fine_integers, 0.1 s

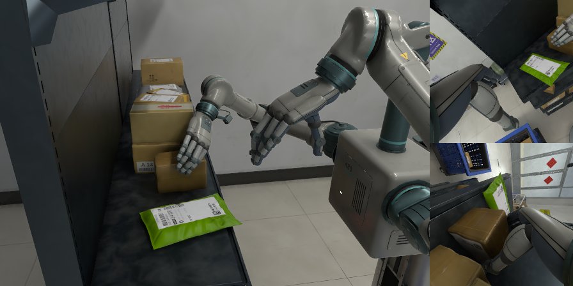R 564 -130 81, 67 1 -75, -11 99 -9, 93, tips 15 -8 122, 21 100 120, 4 102 123, -12 102 119, -28 101 98. L 397 200 262, 0 0 -100, -100 0 0, 93, tips 15 10 122, 21 -103 119, 4 -105 123, -13 -106 119, -28 -102 98. Camera 593 724 534, -12 -90 -43, -99 13 0
56420,-12979,8147,-1704,24063,-552,9310,1522,-823,12163,2111,9972,12004,421,10224,12284,-1217,10229,11948,-2812,10063,9847,39724,20035,26250,22215,-22209,1,9310,1498,969,12203,2126,-10339,11906,396,-10491,12290,-1256,-10562,11937,-2829,-10152,9841

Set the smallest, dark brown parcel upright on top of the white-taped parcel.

56521,-12991,7447,-1708,24063,-553,8890,1522,-323,12163,2112,10074,12070,420,9738,12267,-1218,9790,11934,-2811,10039,9863,39706,20048,26250,22217,-22207,-2,9310,1498,970,12203,2126,-10339,11906,396,-10491,12290,-1256,-10562,11937,-2829,-10152,9841
